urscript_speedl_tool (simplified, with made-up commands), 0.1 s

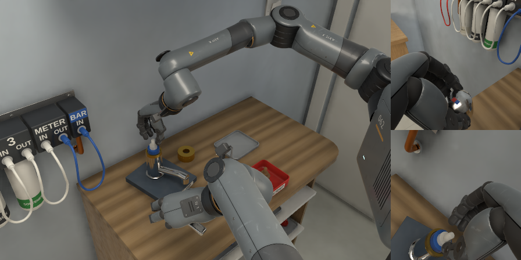R -108 629 780, 0 100 -1, -74 1 67, 27, tips 17 25 124, 25 67 125, 6 68 125, -15 69 121. L -40 613 512, -22 81 54, 92 -1 38, 32, tips 16 -22 123, 26 -71 124, 6 -70 125, -14 -43 57. Base. Camera 796, 1 61 79, 100 -2 0

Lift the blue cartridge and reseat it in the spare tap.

right: speedl(in_tool([0.006, -0.007, 0.051, 0.00, 0.00, 0.00]), a=5)
right: rq_move(204)
right: set_thumb([-0.019, -0.157, 0.037])
right: set_index([0.009, 0.100, 0.027])
right: set_middle([0.000, 0.057, 0.017])
right: set_ring([0.000, 0.000, 0.000])
left: speedl(in_tool([0.000, 0.000, 0.000, 0.00, 0.00, 0.00]), a=5)
left: rq_move(209)
left: set_thumb([0.000, 0.000, 0.000])
left: set_index([0.000, 0.000, 0.000])
left: set_middle([0.000, 0.000, 0.000])
left: set_ring([0.000, 0.000, 0.000])
set_base([0.000, 0.000, 0.00])
